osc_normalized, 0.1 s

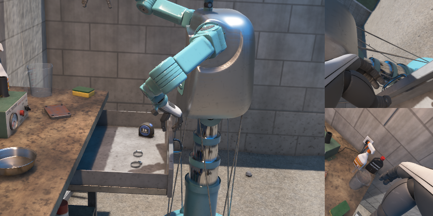R 534 -190 599, 0 0 -100, 100 0 0, 96, tips 15 -12 123, 21 106 124, 4 106 125. L 178 171 153, 12 -28 -95, 95 32 2, 26, tips 15 -26 124, 21 -67 125, 4 -68 125. Camera 214 1714 799, 0 -94 -34, -100 -2 5

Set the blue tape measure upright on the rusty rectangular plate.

[0.000, 0.000, 0.000, 0.000, 0.000, 0.000, -1.00, 0.000, 0.000, 0.000, 0.000, 0.000, 0.000, 0.000, 0.000, 0.000, 0.082, -0.087, -0.001, 0.004, 0.010, 0.105, 0.36, 0.001, 0.015, 0.000, 0.000, -0.020, 0.000, 0.000, -0.019, 0.000]
